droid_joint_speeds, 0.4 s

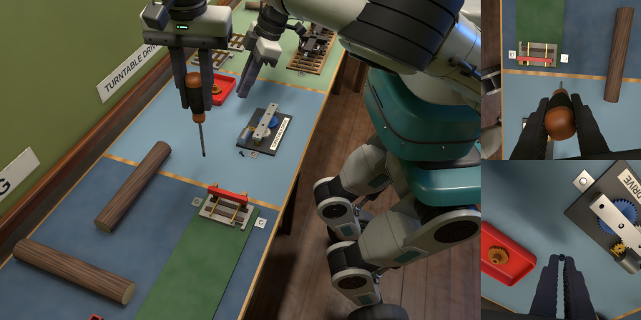R joints 105 46 -111 129 70 -69 -103, 434 -149 876, 37 7 -93, -19 98 0, 8. L joints 124 19 -113 72 124 -90 126, 520 119 1055, 0 0 -100, 98 -18 0, 29. Torso joints 314. Base. Camera 450 640 1455, -1 -68 -73, -100 3 -2

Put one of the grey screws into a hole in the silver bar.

[0.04, 0.02, 0.14, -0.19, 0.56, -0.05, -0.13, 0.95, 0.00, 0.00, 0.00, 0.00, 0.00, 0.00, 0.00, 1.00, 0.000, 0.000, 0.000, 0.000]
